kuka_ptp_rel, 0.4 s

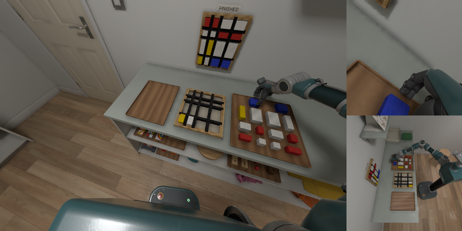R joints 98 60 -119 72 81 -37 32, 655 -427 58, 0 0 -100, 98 -18 0, 57, tips 15 11 124, 24 83 125, 7 83 125, -10 40 66, -21 39 60. Torso joints 642. Base. Camera 126 3 553, 58 7 -81, 12 -99 0

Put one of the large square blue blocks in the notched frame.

PTP_REL {A1 -0.67, A2 -0.36, A3 0.20, A4 -1.06, A5 0.68, A6 0.49, A7 -0.85}
GRIP(56.8)
